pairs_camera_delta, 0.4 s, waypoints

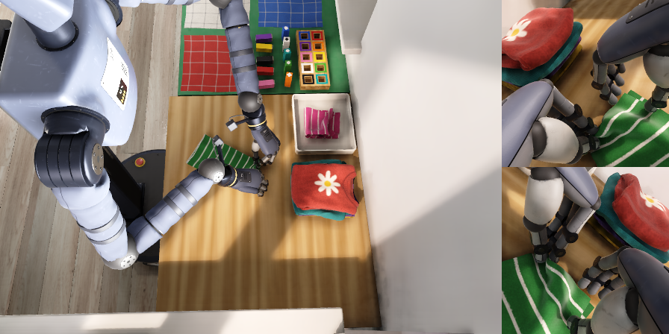R -3 53 1279, 1 32 95, 100 -7 1, 35, tips 15 22 125, 21 72 125, 4 72 125, -13 73 122, -28 75 109. L 26 -12 1303, -21 60 77, -76 -60 26, 0, tips 15 -37 126, 22 -51 126, 2 -48 126, -13 -46 122, -28 -49 109. Base. Camera 1985, 1 -37 -93

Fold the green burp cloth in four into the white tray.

R: position x=+0 y=+1 z=+5 grip=+1 thumb thumb_x=+0 thumb_y=+0 thumb_z=+0 index index_x=+0 index_y=+0 index_z=+0 middle middle_x=+0 middle_y=-1 middle_z=+0 ring ring_x=+0 ring_y=+0 ring_z=+0 little little_x=+0 little_y=+0 little_z=+0 | L: position x=+0 y=+0 z=+0 thumb thumb_x=+3 thumb_y=-37 thumb_z=-18 index index_x=-3 index_y=+20 index_z=-9 middle middle_x=+2 middle_y=+10 middle_z=-6 ring ring_x=+0 ring_y=+0 ring_z=+0 little little_x=+0 little_y=+0 little_z=+0 | base forward=+0 left=+0 turn_left=+0.0
